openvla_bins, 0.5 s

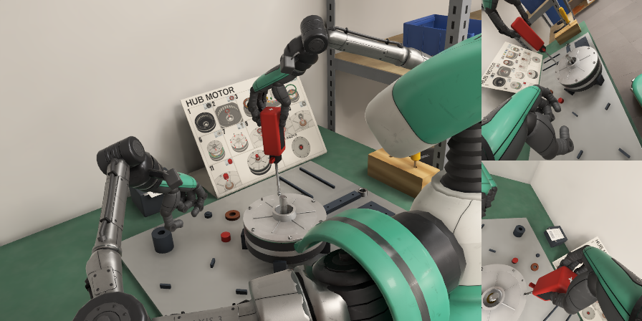R 68 -90 1094, 12 85 51, -89 -14 43, 36, tips 13 21 124, 21 71 126, 4 72 126, -14 68 121, -28 83 110. L -107 124 973, 10 88 46, -62 42 -67, 16, tips 17 -25 106, 17 -69 108, 6 -44 74, -10 -40 66, -21 -39 60. Base. Camera 742, -9 -88 -46

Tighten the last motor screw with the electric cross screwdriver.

129 132 131 128 130 129 55 128 128 128 128 128 128 128 128 128 128 128 128 128 128 128 128 128 128 128 128 128 42 128 128 128 128 128 128 128 128 128 128 128 128 128 128 128 128 128 128
